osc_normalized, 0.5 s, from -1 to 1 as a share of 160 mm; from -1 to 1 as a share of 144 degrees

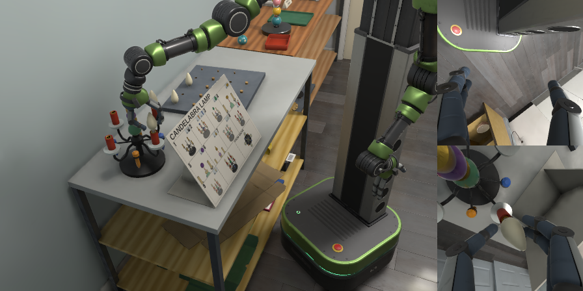R 766 -251 1017, -28 7 -96, -93 23 29, 41, tips 0 -29 145, 12 28 146, -12 28 147. L 20 222 665, -39 0 -92, -92 0 39, 126, tips 0 75 145, 12 -74 147, -12 -74 147. Base. Camera 1131 872 1810, -38 -68 -62, -84 53 -7

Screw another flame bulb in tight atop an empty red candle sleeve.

[0.002, 0.007, 0.000, -0.001, 0.004, -0.155, 0.59, 0.000, 0.042, 0.000, 0.000, -0.050, 0.000, 0.000, -0.059, 0.000, 0.000, 0.000, 0.000, 0.000, 0.000, 0.000, -1.00, 0.000, 0.000, 0.000, 0.000, 0.000, 0.000, 0.000, 0.000, 0.000, 0.000, 0.000, 0.000]
